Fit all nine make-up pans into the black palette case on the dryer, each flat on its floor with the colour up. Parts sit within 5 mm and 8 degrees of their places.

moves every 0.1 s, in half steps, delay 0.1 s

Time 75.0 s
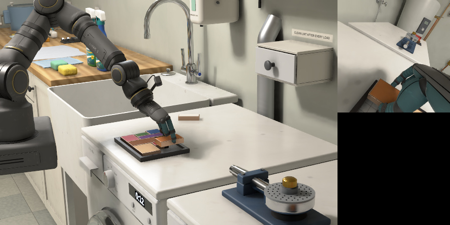C516 R496620618532593515542500409024t513513604i512561605m505538553e413534670

R502504496
R502508496
R502512499
R502514499
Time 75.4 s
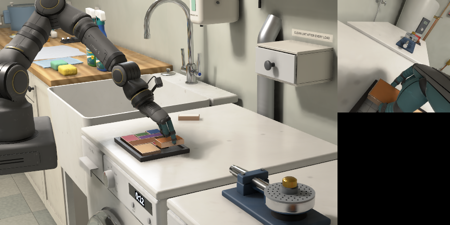C516 R497621618532594514541500409024t513513604i512561605m505538553e414536671

R500514500
R501514497
R500514500
hold
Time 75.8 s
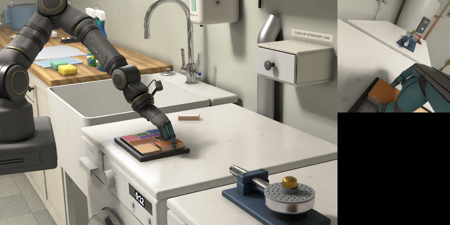C516 R497623618532594514541500409024t513513604i512561605m505538553e415536670

R502504499
hold
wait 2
Rt501506499i501494499
R501502497t500501500i500499500
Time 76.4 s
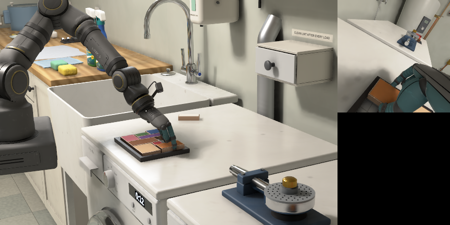C516 R497624618532594514541500409024t513513604i512561605m505538553e416536670

Rt500499500i500501500
R501500497t500499500i500502500
R500490500t500498500i500502500
R500482500t500497500i500502500
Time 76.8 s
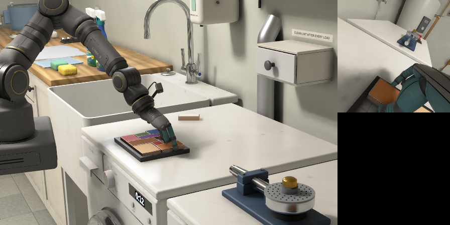C516 R497624618532594514541500409027t513511604i512563605m505538553e416536670

R501472506498494501500t500493500i500509500m500499503
R504468511498488504500i500510500m500499506e481492504
R507472524497476507500t500496500m500499506e482480490
R511478533495466508500m500500505
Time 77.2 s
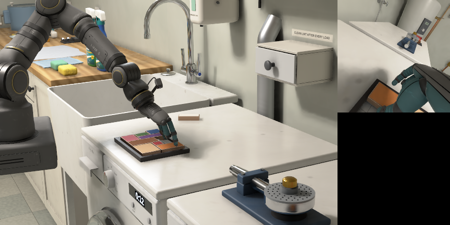C516 R497621619531594514544499410036t512505604i512571606m505537556e414535671

R512486544493458509500m500500504
R513492548492454510500
R513494548490452511500
R513496548490452511500
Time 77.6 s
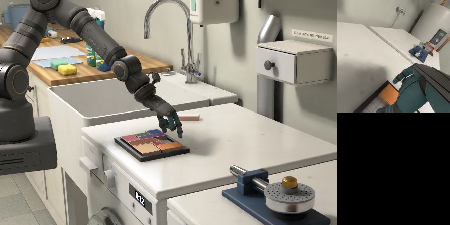C516 R499618627521596517566499425039t513504604i512574605m505537562e411528664

R514496550492452510500
R514496550491454508500
R514496550491454508500
R512496551488454507500
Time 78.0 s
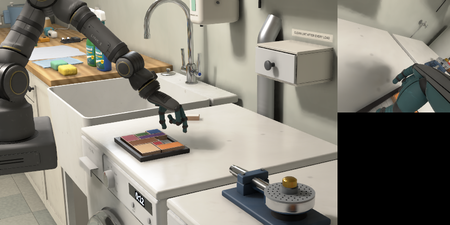C516 R500617636511598515584499446039t513504604i512574605m505537562e412525657

R512498551488452507500
R512498551489452504500
R512498551488452503500
R512498551488452503500
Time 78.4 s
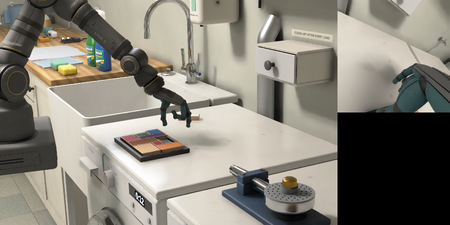C516 R502617644504599511595500469039t513504604i512574605m505537562e413524654

R510498552488452503500
R510500552487454501500
R510500552488454500500
R510500552487454498500
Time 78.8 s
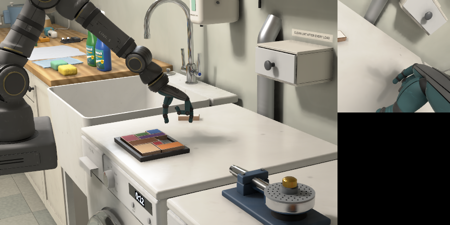C516 R504617652501600503600499498039t513504604i512574605m505537562e414523650

R510500552487452498500
R510500552487452498500
R510502552489452497500
R509502550488454496500
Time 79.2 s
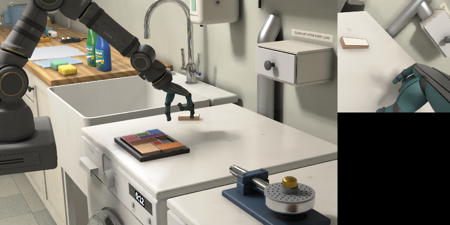C516 R505617661502600495597500526039t513504604i512574605m505537562e417524647

R509502550490454494500
R507502551489452493500
R509502550489452493500e521512492
R509502550490452492500
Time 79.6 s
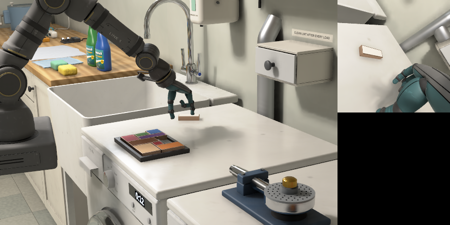C516 R507618670507599489585500552039t513504604i512574605m505537562e421525645

R507504551490454492500
R509504550492454491500
R509504550491452489500
R508504549493452488500
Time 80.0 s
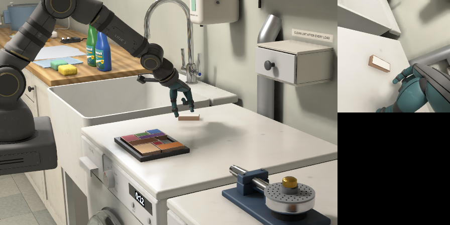C516 R509618679515598486567500574039t513504604i512574605m505537562e425528644

R508506549493452488500
R508506549496454489500
R508508549496454489500
R507508547497456488500
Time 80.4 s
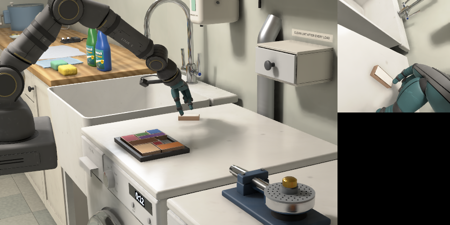C516 R510619688526596487543500590039t513504604i512574605m505537562e429532641

R506508541497460488500
R505508532498468489500
R504510523499476494500
R504510514500484496500
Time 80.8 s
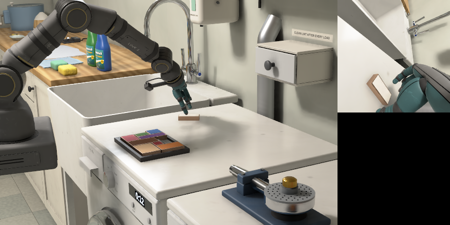C516 R512621696535593493520500598039t513504604i512574605m505537562e434536640

R502506508
hold
hold
hold
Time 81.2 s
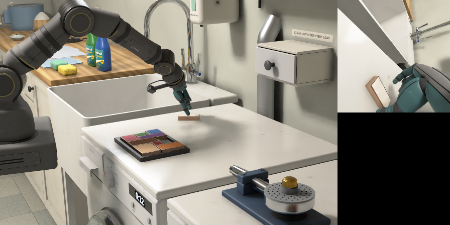C516 R512622698538593495513500599039t513504604i512574605m505537562e436538639

hold
hold
R499500498
hold
hold
R499498498
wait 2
R499514498t500503500i500498500
R499528498499500503500t500509500i500492500
R499528498t500512500i500488500
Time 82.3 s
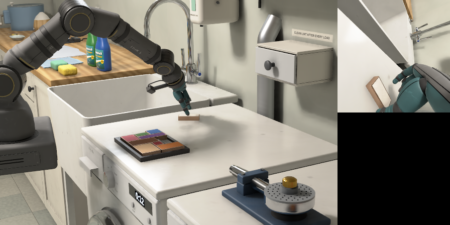C516 R512622698538593495513500599038t513504604i512574605m505537562e436538639

R500516500t500511500i500489500
Rt500510500i500488500
Rt500509500i500494500
Rt500504500i500494500
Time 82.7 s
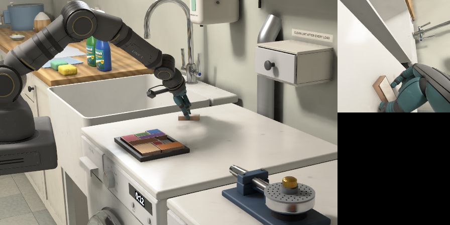C516 R512626698537593495513500599019t513517604i512561606m505537562e437540639

Rt501500500
Rt500501499i501494499
Rt501507498i502491497m500500498
R501492497t501511498i502489497m500500497
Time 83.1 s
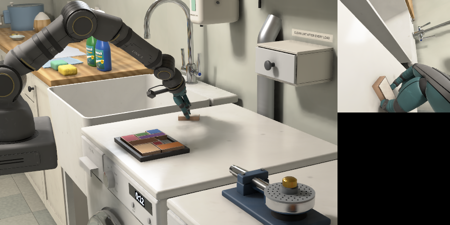C516 R512626698537593495513500599015t513519605i513556606m505537562e437540639

R500482496t501511498i501491498
R496470486500506500500t501512498i501491498m500500497
R493464472500512500500t501511497i501490497
R487466447500524500500m500500497
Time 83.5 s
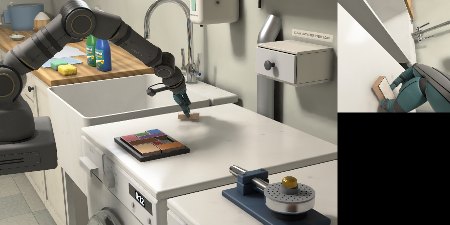C516 R512624697536593495514500599013t513521604i513556605m505537559e436539639

R480474423500534500500
R475480408500542500500
R473484400500546500500t500510498m500500498
R474488397500546500500
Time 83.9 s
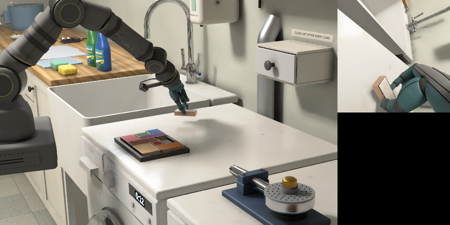C516 R509619686535593488531500595013t513521604i513555605m505537556e429531635

R472492395500548500500
R472494395500548500500m500501498
R472496395498548501500
R474498394498546501500
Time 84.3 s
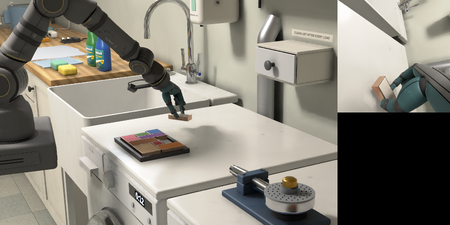C516 R504617668531593479557499582013t513520604i513555605m505537554e421524630

R472500395498546501500
R474502397500546500500
R474504401500546500500
R477508411500540500500
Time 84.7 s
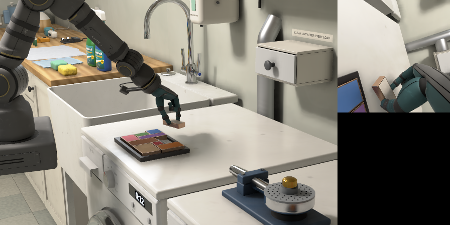C516 R499617649524593472577500563014t513520604i513555605m505538553e413519630

R482510427498534501500
R487512447498524501500e498498492
R492512467498516501500e503500489
R496510481e504502488
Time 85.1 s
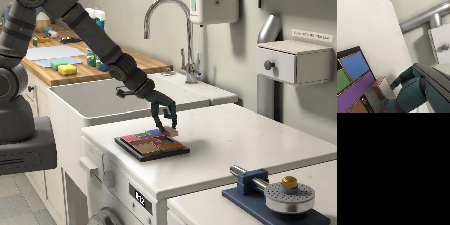C516 R495619635517593467590500544014t513520604i513555605m505538553e411518629

Re502502496
hold
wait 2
Rt502511498
hold
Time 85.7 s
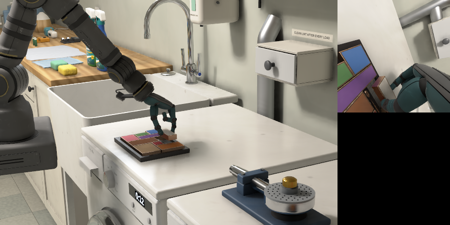C516 R495620634515593466591500542014t513520604i513555605m505538553e411518629

R503500501500502500500
R504504502500504500500
R504508502
R503510501
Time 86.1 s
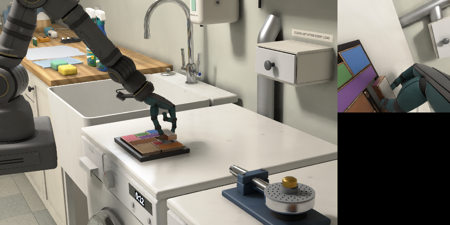C516 R495620634515593466591500541013t514520604i513555605m505538553e411519629

R500512500
R500512500
R500512500
R501512497
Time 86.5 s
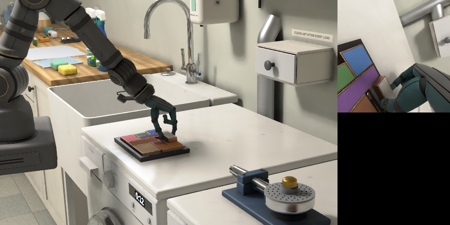C516 R495622634515593466591500541013t514520604i513555605m505538553e413520628

R502512499
R500510500
hold
R500502500
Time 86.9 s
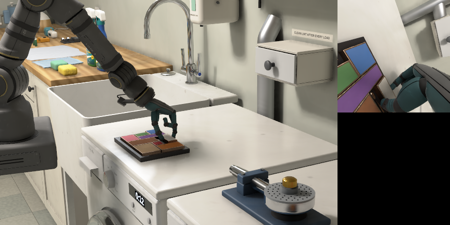C516 R495624634515593466591500540013t514520604i513555605m505538553e415520627

hold
hold
hold
Rt500505499i500495499
R500502500t499500500i500499500
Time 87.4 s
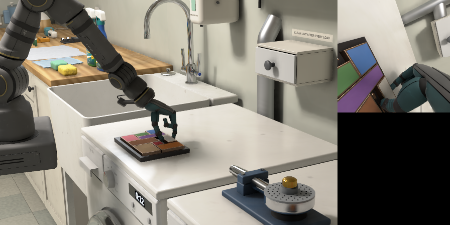C516 R495624634515593466591500541013t514520604i513555605m505538553e415520627

Rt500499500i500501500
Rt500498500i500501500
R501494497i500502500
R502488499t500498500i500502500
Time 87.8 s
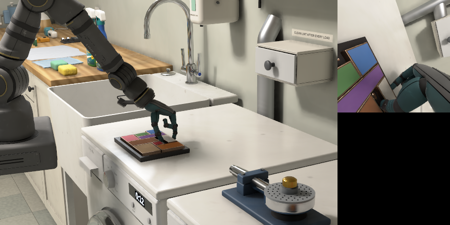C516 R495624634515593466591500541017t513518605i513557605m505538553e415520627

R502480499
R500476500t500499500i500502500m500499503
R500482500t500501500m500500505
R500490500t500501500m500500505
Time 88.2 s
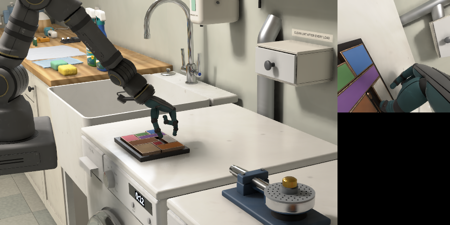C516 R495621634515593466591500541019t513517605i513560605m505537554e413519628

Rm500500505
Rm500500502
Rm500500502
Rt500498500i500502500m500500502
R499494503t500492500i500508500
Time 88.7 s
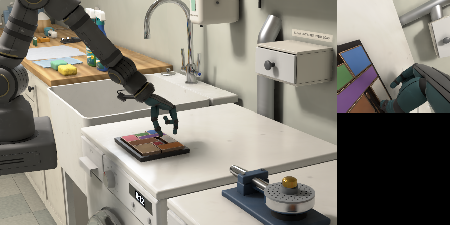C516 R495620634515593466591500541018t513518605i513560605m505537560e412519629

R497486507t500488500i500512500
R492470514m500500501
R491458520
R490450527
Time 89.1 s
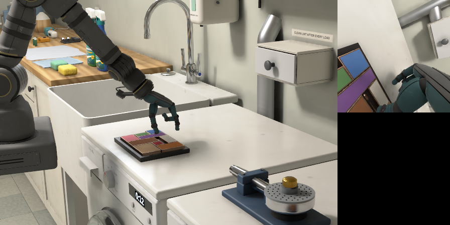C516 R494617635515593466591500541035t513507605i513572606m505537562e410518631

R490448527
R489450528
R488450526
R487446529
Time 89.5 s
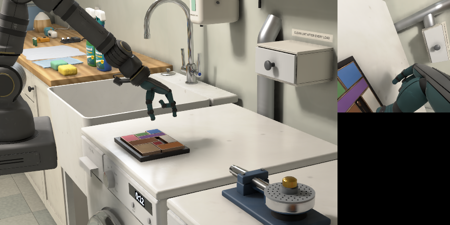C516 R492609640515593466591500540036t513506605i513573605m505537562e403515633

R487446529
R488458523
R493472516
hold
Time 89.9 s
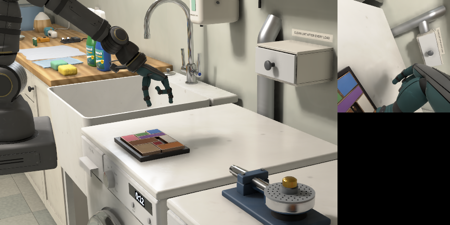C516 R490600645515593466591500541036t513506605i513573605m505537562e396514633

hold
R500500500
hold
hold
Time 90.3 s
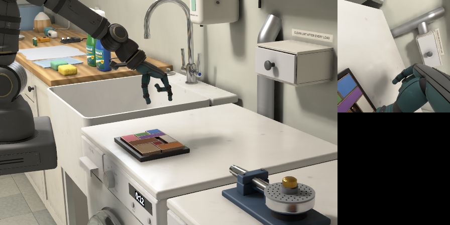C516 R490599645515593466591500541036t513506605i513573605m505537562e395514633

hold
hold
hold
hold
